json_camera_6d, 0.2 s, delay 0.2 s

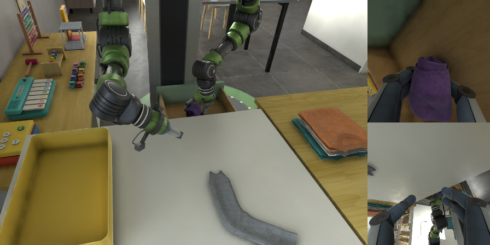R -50 26 790, 28 24 93, -88 -33 35, 51, tips 0 -34 146, 12 33 147, -12 33 147. L 37 -42 1185, -44 55 71, 79 62 1, 12, tips 0 15 145, 12 -15 146, -12 -14 146. Base. Camera 1416, 4 -77 -64
{"right": {"position": [-0.050, 0.026, 0.790], "rotation": [-0.395, 0.911, -0.116, -0.876, -0.335, 0.347], "gripper": 0.051, "thumb": [0.000, -0.034, 0.146], "index": [0.012, 0.033, 0.147], "middle": [-0.012, 0.033, 0.147]}, "left": {"position": [0.037, -0.042, 1.185], "rotation": [0.431, -0.562, 0.706, 0.786, 0.619, 0.012], "gripper": 0.012, "thumb": [0.000, 0.015, 0.145], "index": [0.012, -0.015, 0.146], "middle": [-0.012, -0.014, 0.146]}, "base": [0.000, 0.000, 0.000]}

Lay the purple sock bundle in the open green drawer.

{"right": {"position": [-0.050, 0.026, 0.790], "rotation": [-0.394, 0.912, -0.116, -0.876, -0.335, 0.347], "gripper": 0.051, "thumb": [0.000, -0.034, 0.146], "index": [0.012, 0.033, 0.147], "middle": [-0.012, 0.033, 0.147]}, "left": {"position": [0.030, -0.037, 1.193], "rotation": [0.432, -0.560, 0.707, 0.759, 0.649, 0.051], "gripper": 0.011, "thumb": [0.000, 0.014, 0.145], "index": [0.012, -0.015, 0.146], "middle": [-0.012, -0.013, 0.146]}, "base": [0.000, 0.000, 0.000]}
